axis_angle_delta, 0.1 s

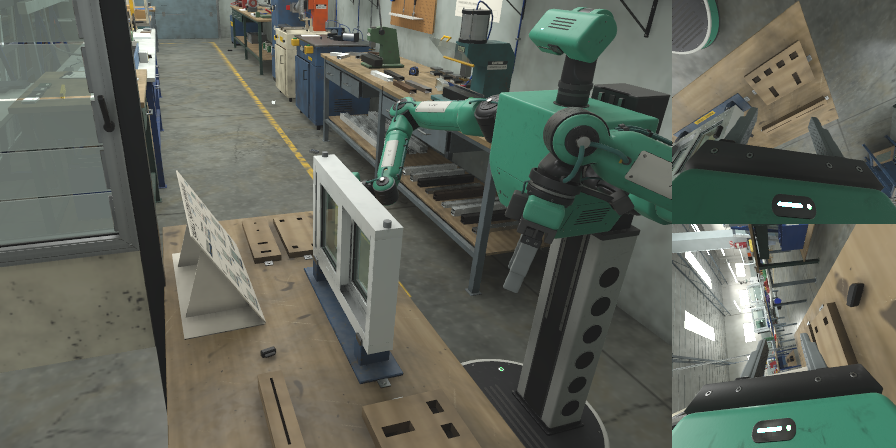R 519 -480 933, 74 -64 -19, -19 8 -98, 48. L 509 470 1185, 24 0 -97, 64 76 16, 76. Base. Camera 964 1009 1577, -28 -85 -44, -95 30 2

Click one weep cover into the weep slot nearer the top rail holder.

right position: -0.4 -1.5 -1.1; rotation: 0.85 -0.14 -0.51 9.9
left position: 0.0 0.0 0.0
base: 0.0 0.0 0.0
